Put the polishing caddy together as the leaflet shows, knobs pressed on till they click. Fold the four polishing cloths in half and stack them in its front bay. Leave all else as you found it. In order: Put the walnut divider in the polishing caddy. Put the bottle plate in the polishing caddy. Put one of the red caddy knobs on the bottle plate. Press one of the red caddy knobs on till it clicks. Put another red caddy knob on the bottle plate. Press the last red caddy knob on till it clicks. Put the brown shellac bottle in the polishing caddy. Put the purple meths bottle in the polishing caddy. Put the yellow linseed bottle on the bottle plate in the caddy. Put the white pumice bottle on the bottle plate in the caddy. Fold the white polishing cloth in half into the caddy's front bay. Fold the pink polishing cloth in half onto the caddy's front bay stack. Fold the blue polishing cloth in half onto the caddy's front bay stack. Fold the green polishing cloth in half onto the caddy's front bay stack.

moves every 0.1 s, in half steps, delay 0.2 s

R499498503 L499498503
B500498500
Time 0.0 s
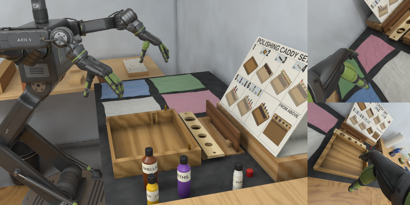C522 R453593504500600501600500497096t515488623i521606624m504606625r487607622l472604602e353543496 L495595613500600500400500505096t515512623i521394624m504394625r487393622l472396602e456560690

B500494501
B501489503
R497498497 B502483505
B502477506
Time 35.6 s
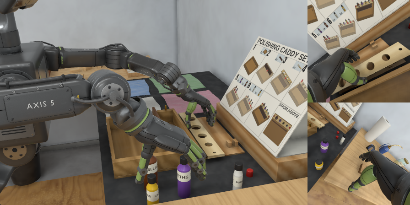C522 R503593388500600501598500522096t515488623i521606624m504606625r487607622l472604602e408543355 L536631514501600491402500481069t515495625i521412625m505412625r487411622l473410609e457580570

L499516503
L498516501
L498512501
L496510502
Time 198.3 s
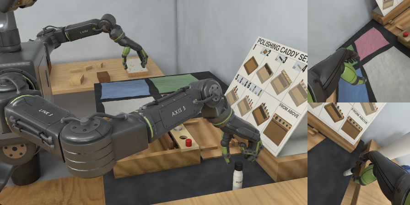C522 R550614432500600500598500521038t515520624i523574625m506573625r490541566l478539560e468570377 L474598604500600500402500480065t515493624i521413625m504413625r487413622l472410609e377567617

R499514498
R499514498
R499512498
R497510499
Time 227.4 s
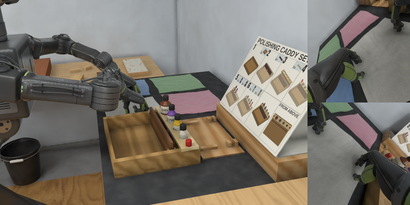C522 R472642564498600504594500534030t515526625i524568626m506574625r490540566l479539559e458584477 L463641611500600496400499493032t515476625i524431625m506426625r490460566l478461560e377581656

Rt500504500 Lt500494499i500507499
Lt500494499i500508499m500499500
Rt500504500 Li500503499
Rt500505500 Lt500497500
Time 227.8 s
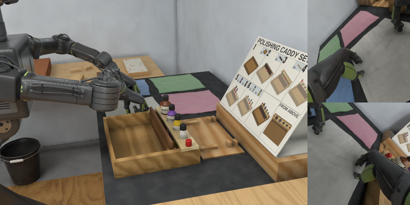C522 R472642564498600503594500534025t515530625i524566625m506575625r490540566l479539559e458584477 L463641611500600495400500493024t515470624i524436626m506426625r490460566l478461560e377581656

hold
Rt500506499 Lt500497500
R498506496t500503499 Lt500497500m500499501
Rt501513496i499495499m500494499r500500499l500500499 Lt500496500
Rt502523491i498490497m500489497r500500497l501500497 Lt500496500
Rt503526488i498487496m500486496 Lt500495499
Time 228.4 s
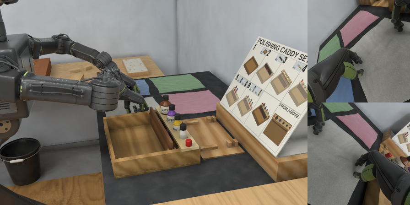C522 R472642564498600503594501534022t516534625i524565625m506576625r490540566l479539559e458584477 L463641611500600496400499493022t515467625i524435625m507425625r490460566l478461560e377581656

R497504497t502517492r500500497l501501497 Lt500493498i499503500m500503500r500500499l500500499
R499498498500500500500t498487506i501501502m500500503r500500503l500500503 L499498498500500500500t501483494i499508498m499508498r500500497l501500498
Rt499487507m500502504l500500503 Lt503476489i498512496m499513496l501500497
Rt499491505i501500502m500500503 Lt503479490i499511496m499512496r500500497
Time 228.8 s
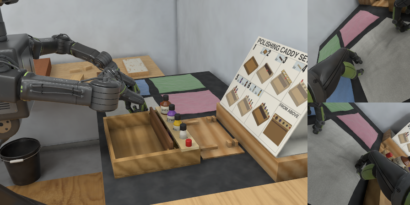C522 R472643564498600503594501534000t516552618i523559623m506562622r490540562l479540556e458584477 L463641611500600496400499493016t515462624i523437625m507426625r490460566l478461559e377581656

Rt500500501i501498501m500498501 Lt502487494m500507498r500500497l501500497
Rt500503501i500496501m500496501 Li499508497r500500497
Rt500504500i500495500 Lt502490495i498509497m500502500r500500497l501500498
Rt500504500i500494500m500495500 Lt502489495i498510497m500503500r500500497l500500498
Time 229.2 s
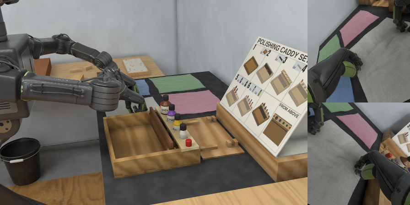C522 R473642564498600503594501534003t515542624i524557626m506563625r490540566l479539559e458584477 L463641611499600495400499493000t516447618i524442624m506438621r490460562l479461556e377581656

Rt500504500i500493499m500499500 Lt500515506i500496502m501493504r500500499l500500499
Ri500493499 Lt499511506i501500502m501498504r500500506l500500505
Rt501512496i498491497m500492498r500500499l500500499 Li501501501m500500502l500500506
Rt503523490i496487495m499486495r500500497l500500497 Lt500501502i500505500m500504501
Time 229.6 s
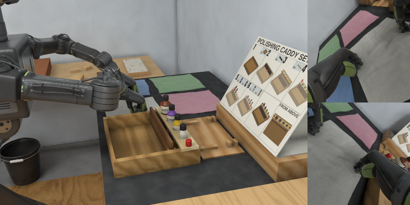C522 R473642564499600503594500534000t515544625i525552626m506561626r490540566l479539559e458584477 L463641611499600495400499493000t515453621i523441625m506436624r490460560l479461554e377581656

Rt504529486i494485493m499484493 Lt500497501i500506500m500505500
Rt505526487i494486493m499486493r500500497l501501497 Lt500496500i500506500m500505500
Ri494489495m499486494r500500497l501501498 Lt500496500i500506500m500506500
Rr500500497l501501498 Li499507499m500506500
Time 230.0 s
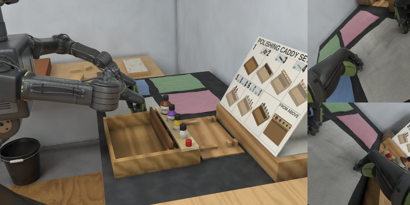C522 R473642564498600503594501534000t514552623i525545624m506557625r490540563l479539557e458584477 L463641611499600495400499493000t515457625i524446626m506439626r490460566l479461560e377581656

Rr500500497l500500498 Lm500506499
Rr500500497l500500498 Lt501497499m500507499
Rl500500498 Lm500506499
Rr500501498l500501498 Lm500506499
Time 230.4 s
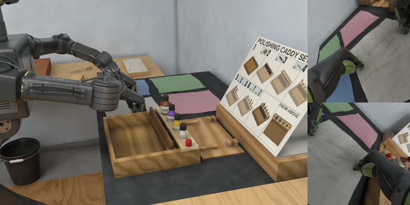C522 R472642564498600503594501534000t514552623i525546624m504556625r490540560l479540554e458584477 L463641611499600495400499493000t514457625i524451625m507444626r490460566l479461560e377581656

Lm499507499
Rr500501498l500501499 Lm499507499
Rr499501499l500501499 Lt502484495i498506498m499507497r500500499l500500499
Rr499501499 Lt504473490i496511495m499511493r500500497l500500497
Rr499502499 Lt505466484i495514493m498514490l501500497
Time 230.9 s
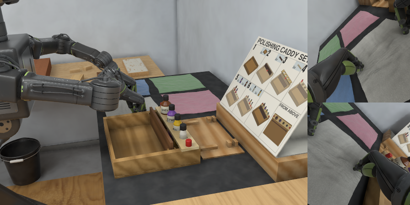C522 R472642564498600503594501534000t514552623i525546624m504555625r490541557l478541551e458584477 L463641610500600495400499493000t514458626i524452625m507448627r490460566l479461560e377581656

Lt505468485r500500497
Lr500500497l501499497
Lm497515492
Lr500500497l500500498
